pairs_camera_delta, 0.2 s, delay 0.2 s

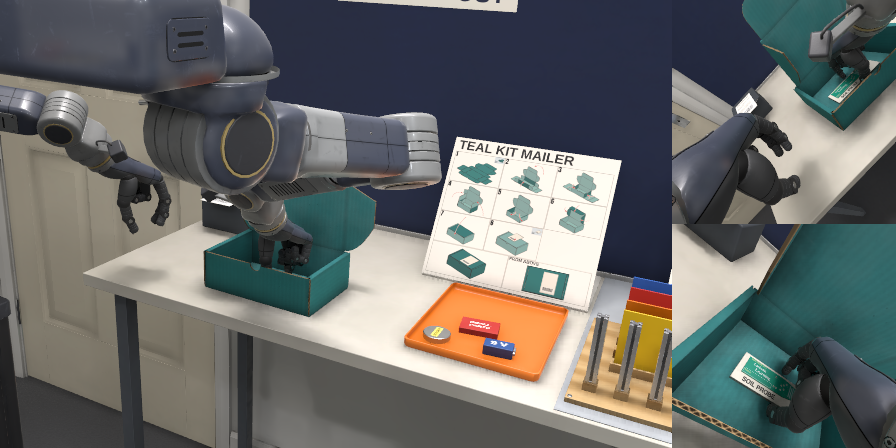R -103 98 1279, -5 94 33, 47 -27 84, 28, tips 15 17 124, 14 76 125, 6 44 66, -10 42 58, -22 41 52. L -337 -4 1253, 0 92 40, -67 30 -68, 34, tips 15 -22 125, 24 -71 125, 6 -71 125, -10 -40 66, -21 -39 60. Base. Camera 1344, 5 -94 -33

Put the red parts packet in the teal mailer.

R: position x=+0 y=-3 z=-1 grip=+6 thumb thumb_x=+1 thumb_y=-4 thumb_z=+0 index index_x=+1 index_y=+4 index_z=+0 middle middle_x=+0 middle_y=+0 middle_z=+8 ring ring_x=+0 ring_y=-1 ring_z=+6 little little_x=+1 little_y=-1 little_z=+5 | L: position x=+0 y=+0 z=+0 grip=+1 thumb thumb_x=+0 thumb_y=+0 thumb_z=+0 index index_x=+0 index_y=+0 index_z=+0 middle middle_x=+0 middle_y=+0 middle_z=+0 ring ring_x=+0 ring_y=+0 ring_z=+0 little little_x=+0 little_y=+0 little_z=+0 | base forward=+0 left=+0 turn_left=+0.0
